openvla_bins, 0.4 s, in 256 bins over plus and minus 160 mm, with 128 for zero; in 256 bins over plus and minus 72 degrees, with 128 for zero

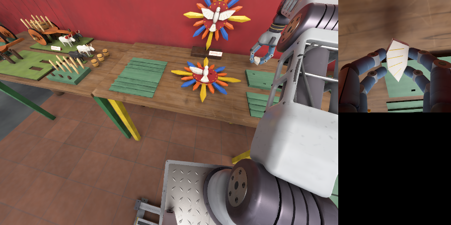R 538 -326 693, 0 61 79, 95 25 -19, 33, tips 19 -20 146, 18 29 148, -18 24 147, -18 -23 147. Base. Camera 1299, 0 -56 -83

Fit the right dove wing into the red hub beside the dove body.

87 131 102 129 102 94 37 128 128 128 128 128 128 128 128 128 128 128 128 128 128 128
